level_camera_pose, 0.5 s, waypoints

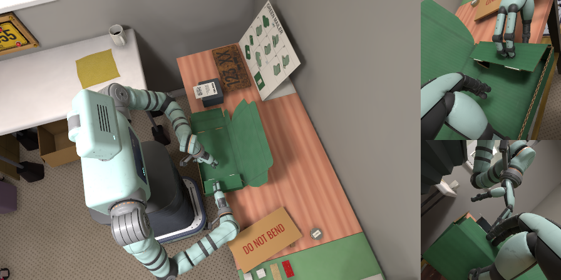R -37 1287 296, -13 77 62, -16 -64 75, 48, tips 13 9 105, 18 69 105, 3 70 106. L -91 1255 412, -21 98 5, -95 -22 21, 81, tips 13 10 103, 18 -89 104, 4 -86 106. Base. Camera 2202, -5 92 39, 100 5 0
R491822324487577562484436575048t500500500i500500500m500500500 L477814353479598505405478521081t500500500i500500500m500500500 B500500500

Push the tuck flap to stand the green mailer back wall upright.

R491822324487577562484437576046m500497500 L494793369492600502403491522081t500501499i501499500m500497499
